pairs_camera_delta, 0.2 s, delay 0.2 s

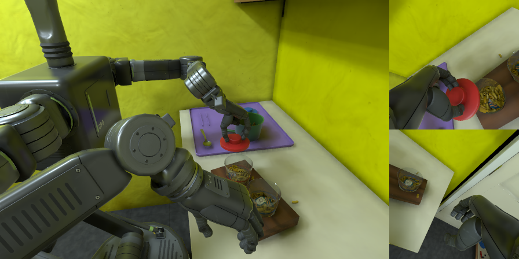R 51 171 365, 7 86 50, 100 -7 -2, 40, tips 15 19 124, 21 75 125, 5 74 125, -12 74 122, -27 77 109. L 133 24 700, 7 86 50, -96 19 -20, 37, tips 15 -19 124, 24 -71 125, 7 -71 125, -10 -42 58, -21 -41 53. Base. Camera 541, -8 -86 -50

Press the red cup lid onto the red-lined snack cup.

R: position x=+0 y=+0 z=+1 grip=+1 thumb thumb_x=+0 thumb_y=-1 thumb_z=+0 index index_x=+0 index_y=+0 index_z=+0 little little_x=+0 little_y=+0 little_z=+0 | L: position x=-1 y=+3 z=-5 rotation rx=-0.3 ry=+0.5 rz=+0.1 grip=-15 thumb thumb_x=+0 thumb_y=-7 thumb_z=-1 index index_x=+0 index_y=+2 index_z=+0 middle middle_x=+0 middle_y=+5 middle_z=-1 ring ring_x=+0 ring_y=+0 ring_z=+0 little little_x=+0 little_y=+0 little_z=+1 | base forward=+0 left=+0 turn_left=+0.0
